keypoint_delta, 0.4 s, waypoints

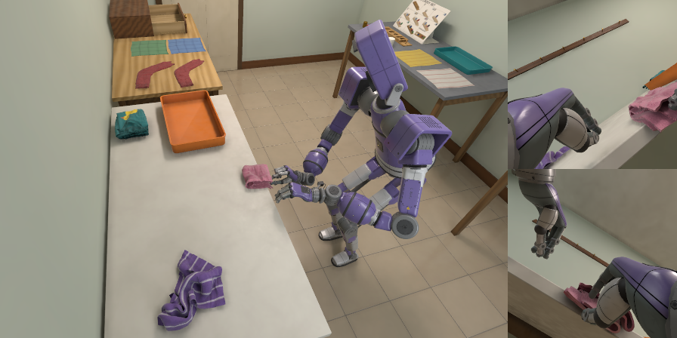R 142 1048 963, -92 12 -38, -11 -99 -5, 10, tips 15 29 125, 16 65 126, 6 43 74, -10 40 66. L 156 993 819, -79 62 0, 62 79 0, 0, tips 14 -43 123, 22 -51 126, 4 -50 125, -13 -51 122. Base. Camera 1034, 4 71 70, 100 -5 0

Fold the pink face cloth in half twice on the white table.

R495498498498499500499490500t500500500i500500500m500500500r500500500 L500500500t500499500i500502499m500501500
